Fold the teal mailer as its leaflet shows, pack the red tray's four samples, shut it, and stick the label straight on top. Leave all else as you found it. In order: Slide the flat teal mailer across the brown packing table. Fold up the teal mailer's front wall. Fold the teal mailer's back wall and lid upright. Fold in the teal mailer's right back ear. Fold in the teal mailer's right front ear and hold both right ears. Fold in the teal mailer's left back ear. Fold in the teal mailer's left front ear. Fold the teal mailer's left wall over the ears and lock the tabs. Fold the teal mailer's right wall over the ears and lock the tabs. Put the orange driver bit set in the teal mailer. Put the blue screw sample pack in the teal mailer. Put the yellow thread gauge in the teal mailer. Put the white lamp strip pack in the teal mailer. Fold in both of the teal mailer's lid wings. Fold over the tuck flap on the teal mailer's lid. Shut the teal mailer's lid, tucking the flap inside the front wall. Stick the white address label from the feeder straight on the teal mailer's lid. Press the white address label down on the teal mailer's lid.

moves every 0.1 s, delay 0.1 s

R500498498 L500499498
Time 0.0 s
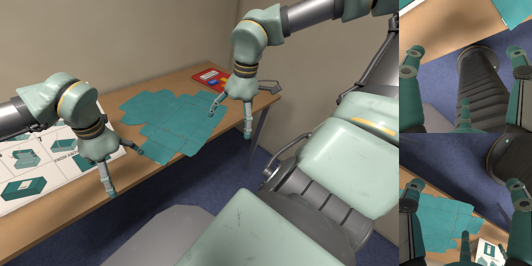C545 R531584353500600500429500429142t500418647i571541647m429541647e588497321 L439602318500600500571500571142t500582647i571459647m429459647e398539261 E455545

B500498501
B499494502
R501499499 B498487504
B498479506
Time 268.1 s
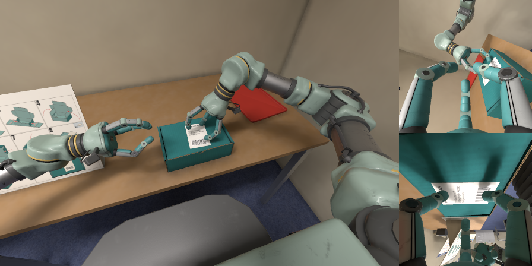C548 R502606353454588490476476406066t500459646i535521646m465521646e592568331 L465581327596498529524563426032t500524647i520488646m479488647e367576253 E483547

R504490500
R510473501
R524463503
R540464505
R554472506
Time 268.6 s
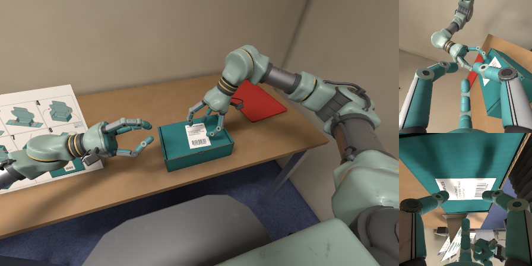C548 R505600354454588490476477406066t500459647i535521646m465521646e594564330 L465581327596498529524563426032t500524647i520488646m479488647e367576253 E483547

R562476508
R564477508
R563477508
R562478508
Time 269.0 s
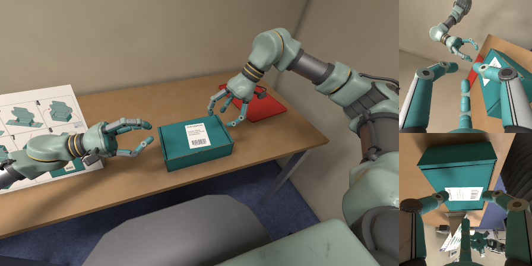C548 R526591357454588490476477406066t500459647i535521646m465521646e609557321 L465581327596498529523563426032t500524647i520488646m479488647e367577253 E483547

R562478508
R552482507
R533488504
hold
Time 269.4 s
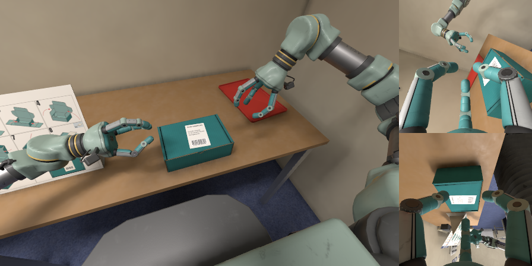C548 R545584360454588490476476406066t500459647i535521646m465521646e617553314 L465581327596498529523563426032t500524647i520488646m479488647e367577254 E483547

hold
hold
hold
hold
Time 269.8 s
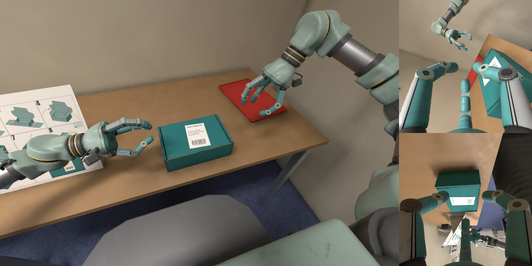C548 R547584360454588489476476406066t500459647i535521646m465521646e617552314 L465581327596498529523563426032t500524647i520488646m479488647e367577254 E483547

hold
hold
hold
hold
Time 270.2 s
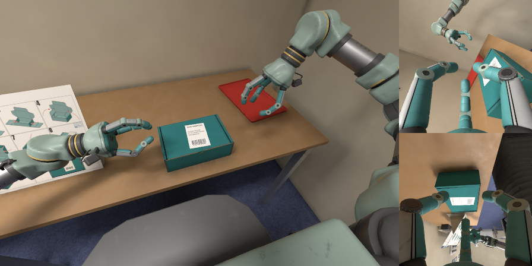C548 R547584360454588489476476406066t500459647i535521646m465521646e617553314 L465581327596498529523563426032t500524647i520488646m479488647e367577254 E483547

hold
hold
hold
hold
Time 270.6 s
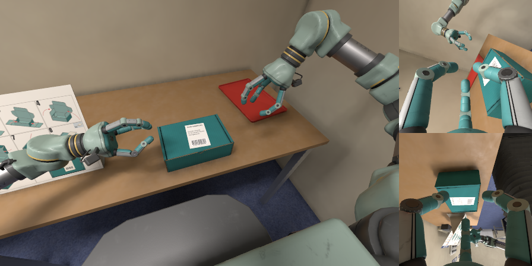C548 R547584360454588490476476406066t500459647i535521646m465521646e617553314 L465581327596498529523563426032t500524647i520488646m479488647e367577254 E483547

done
